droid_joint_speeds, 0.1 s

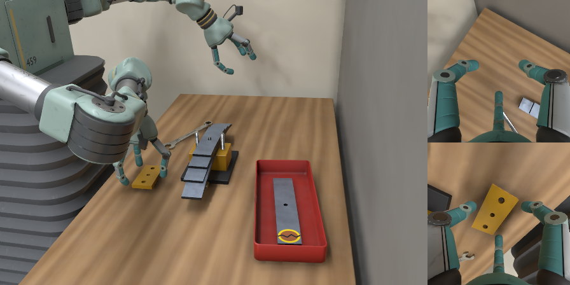R joints 69 14 -95 123 -149 113 72, 315 -3 868, 0 0 -100, -100 -1 0, 88, tips 0 -52 147, 45 26 147, -45 26 146. L joints 97 74 -100 127 -157 94 0, 498 418 1040, 57 25 -78, 75 -55 37, 80, tips 0 48 147, 41 -24 147, -41 -24 147. Torso joints 413. Base. Camera 698 -824 1368, -21 87 -44, 98 21 -4

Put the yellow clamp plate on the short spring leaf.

[-0.04, -0.01, -0.03, -0.03, -0.03, -0.03, 0.00, 0.38, 0.000, 0.000, 0.000, 0.000, 0.000, 0.000, 0.000, 0.000, 0.000, 0.00, 0.00, 0.00, 0.00, 0.00, 0.00, 0.00, 0.44, 0.000, 0.000, 0.000, 0.000, 0.000, 0.000, 0.000, 0.000, 0.000, 0.000, 0.000, 0.000, 0.00]
